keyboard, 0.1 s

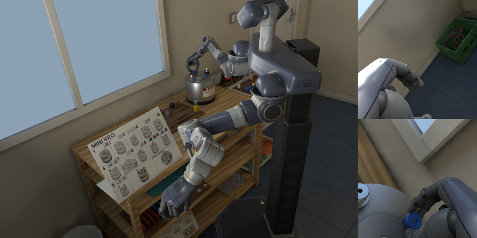R 35 775 1907, 0 100 0, -96 0 28, 22, tips 14 25 125, 24 63 126, 6 63 126, -10 40 66, -21 39 59. L -66 721 622, 0 100 0, 93 0 37, 45, tips 15 -17 124, 24 -76 126, 7 -77 125, -10 -40 66, -21 -39 60. Base. Camera 979, -4 52 85, 100 8 0

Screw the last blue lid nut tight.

R> a1 e1 x17 thumb 1 7 -2 index 0 -3 -1 middle 0 -3 -1 ring 0 0 -2 little 0 0 -2 L> x1
